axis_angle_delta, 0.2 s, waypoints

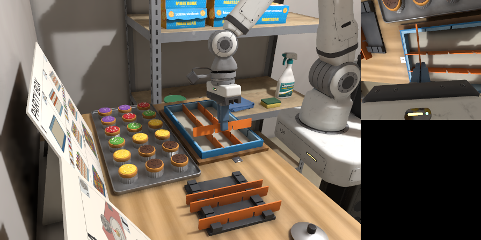R 435 42 847, -2 20 -98, 10 -97 -20, 1. Base. Camera 760 723 1250, -25 -85 -46, -96 27 2

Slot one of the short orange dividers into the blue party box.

position: -0.6 -1.2 -0.7; rotation: 0.64 0.77 0.00 0.5; gripper: 0.0
base: 0.0 0.0 0.0
